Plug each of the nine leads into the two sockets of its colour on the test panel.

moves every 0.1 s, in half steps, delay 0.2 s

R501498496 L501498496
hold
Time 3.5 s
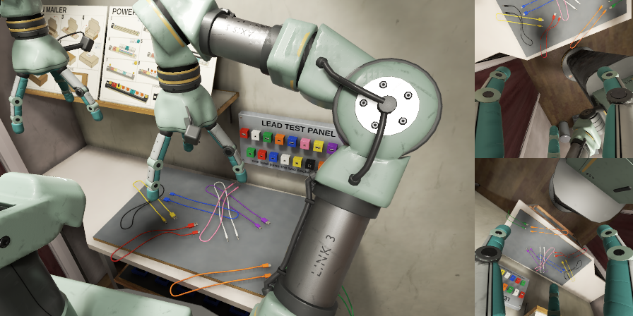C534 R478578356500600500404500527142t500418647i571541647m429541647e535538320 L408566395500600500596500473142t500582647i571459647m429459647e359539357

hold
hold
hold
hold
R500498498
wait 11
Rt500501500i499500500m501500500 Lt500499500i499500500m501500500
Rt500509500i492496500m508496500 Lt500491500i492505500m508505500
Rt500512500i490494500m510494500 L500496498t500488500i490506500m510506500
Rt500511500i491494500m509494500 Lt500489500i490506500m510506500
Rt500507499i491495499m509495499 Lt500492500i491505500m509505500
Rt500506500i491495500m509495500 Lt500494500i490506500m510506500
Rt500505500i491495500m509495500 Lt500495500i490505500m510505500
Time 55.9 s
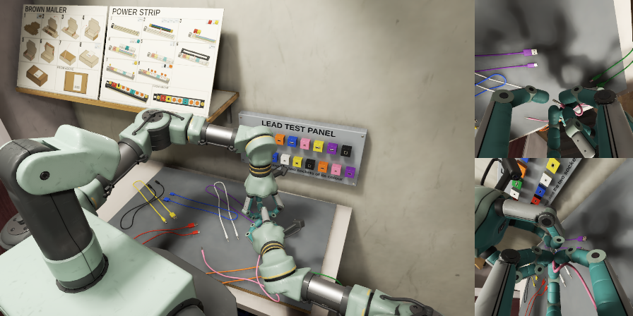C534 R510667415491523597502597477002t500491633i507505633m491505632e570643315 L510668420501600491592496461018t500517632i515492633m485491633e440599433

R522492503502508500500 L408472534502500500500
R546486506506516499500 L380482522508500502500
R570480510508524500500 L365490508512500501500
R595476514513532499500 L376498494514500501500
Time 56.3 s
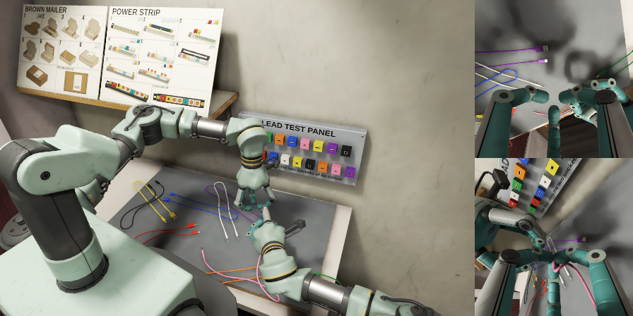C534 R511667415492522597502597478002t500491633i507505633m491505632e570643314 L503663425501600492592496462018t500517632i515492633m485491633e432596436

R613472516515536499500e505500479 L400500487512500501500
R625470519515540497500e504500482 L437502488508500502500
R629470520515542497500e503500488
R628468523515542497500e501502496
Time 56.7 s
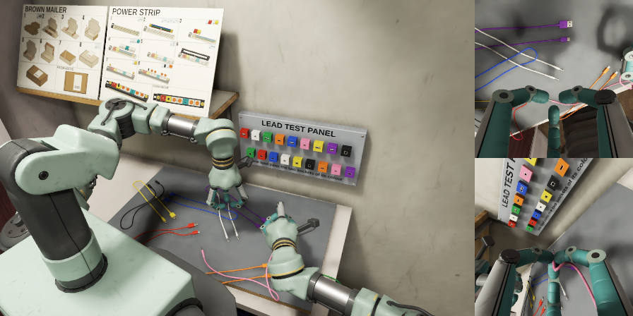C534 R525664417507517598499599483002t500491633i507505633m491505632e571643311 L483663426501600498592499461018t500517632i515492633m485491633e415593440

R623470526515540497500e498500508
R610472540513534497500e495500521
R595476553509526496500
R576480569507516497500
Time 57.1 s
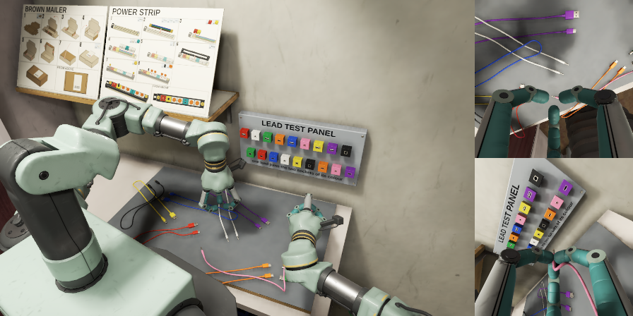C534 R546659421529509595497600491002t500491633i507505633m491505632e571643309 L479663425500600500592500461018t500517632i515492633m485491633e412592440

R562486578502510499500
R546490576
R534492565i484490486m516491487
R522494546t500514489i482489483m517490485
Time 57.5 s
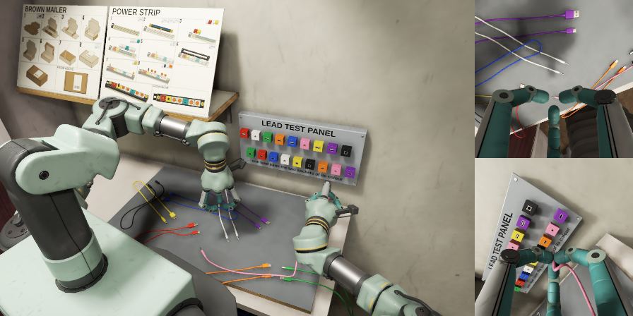C534 R561656431539504592498600496002t500491633i507505633m491505632e570642315 L479663425500600500592500461018t500517632i515492633m485491633e412592440

R512496527t500512492i485491487m515492488
R505496513
hold
hold
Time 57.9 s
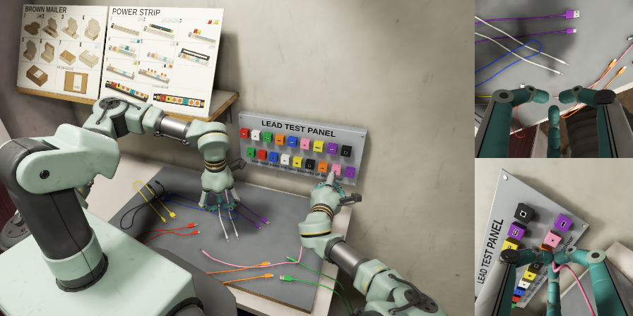C534 R565655440540505591498600496002t500491633i507505633m491505632e568641321 L479663425500600500592500461018t500517632i515492633m485491633e412592440

hold
hold
hold
hold
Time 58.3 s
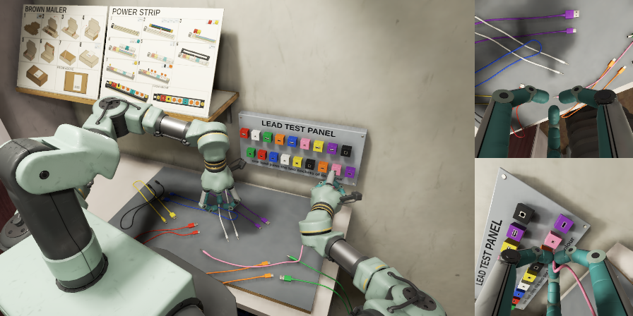C534 R566655441540505591498600496002t500492633i507505633m491505632e568641322 L479663425500600500592500461018t500517632i515492633m485491633e412592440

hold
hold
hold
hold
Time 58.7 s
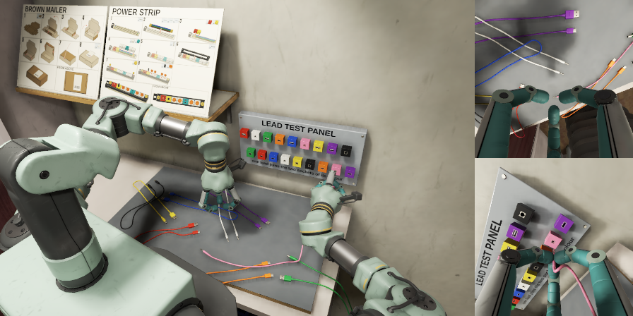C534 R566655441540505591498600496002t500492633i507505633m491505632e568640322 L479663425500600500592500461018t500517632i515492633m485491633e412592440

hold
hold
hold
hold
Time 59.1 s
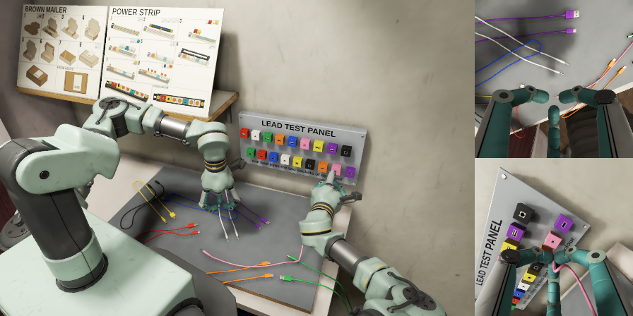C534 R566655441540505591498600496002t500492633i507505633m491505632e568640322 L479663425500600500592500461018t500517632i515492633m485491633e412592440

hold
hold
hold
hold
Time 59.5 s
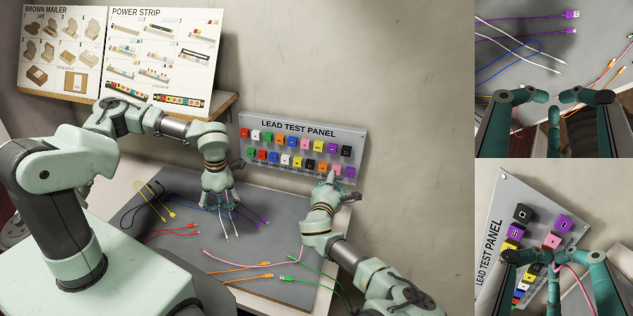C534 R566655441540505591498600496002t500492633i507505633m491505632e568640322 L479663425500600500592500461018t500517632i515492633m485491633e412592440

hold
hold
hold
R501498504502500499500
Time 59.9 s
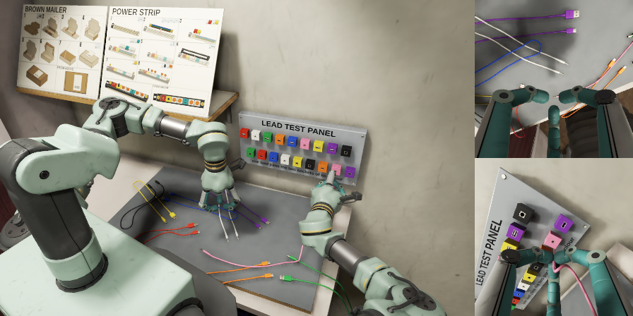C534 R566655441540505591498600496002t500492633i507505633m491505632e568640322 L479663425500600500592500461018t500517632i515492633m485491633e412592440

R505498513504502499500
R509496523507502497500
R514496530507504497500
R512496527
